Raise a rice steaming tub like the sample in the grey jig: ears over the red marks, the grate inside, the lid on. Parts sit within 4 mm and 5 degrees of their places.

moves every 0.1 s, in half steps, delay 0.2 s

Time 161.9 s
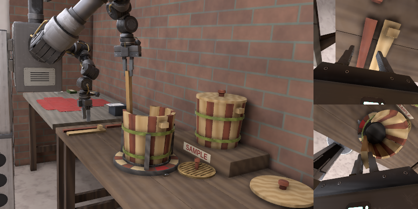C511 R470535585507600499597493477015e466439528 L400616689506600504553500415063e380515738

hold
R498504499 L498500499500502500483
R499514497
R499532495 L500500500
R500552493
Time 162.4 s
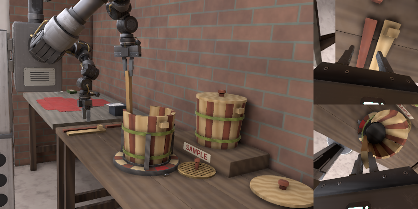C511 R470535585507600499597493477015e466439528 L400616689506600504553500415063e380516737

R501572494499500502500
R503586495e539546532
R504588498 L497506498
R501580498e544562528 L493514496
R497566498e544566519 L486526492e496534500
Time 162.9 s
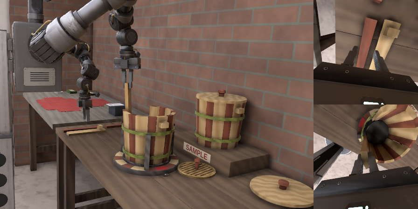C511 R470550584506600498597494477015e474447533 L400616689506600504553500415046e380516737

R497554498e533556515 L481536489e485550498
R497544498 L478542487e483552497
R497540498 L480540491
R497536498 L488534493
R498534496 L491530495
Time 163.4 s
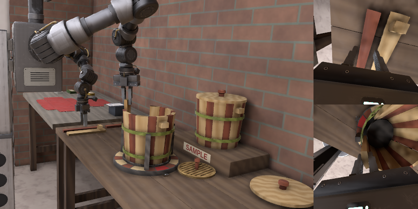C511 R470568583506600498597494477015e483462539 L396623687506600504553500415046e378524737

R499528497 L496520495
R501522498 L498512496
R500514500
R499506502
R499502502
